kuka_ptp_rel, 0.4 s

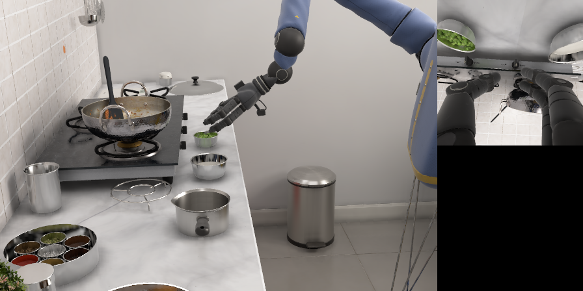R joints 125 12 -120 122 -57 -38 93, 789 93 127, 80 20 -57, -24 97 0, 39, tips 0 -31 176, 15 31 178, -15 31 178. Torso joints 529. Base. Camera 362 1850 658, 21 -92 -32, -98 -21 -4

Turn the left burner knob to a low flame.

PTP_REL {A1 -4.09, A2 -4.59, A3 -3.36, A4 -1.11, A5 -1.07, A6 -12.81, A7 4.86}
GRIP(29.2)
SET_thumb({thumb_x 0.0, thumb_y 5.7, thumb_z -1.3})
SET_index({index_x 0.0, index_y -5.2, index_z -1.2})
SET_middle({middle_x 0.0, middle_y -5.1, middle_z -0.7})
SET_base({forward 0.2, left -0.2, turn_left -0.06})
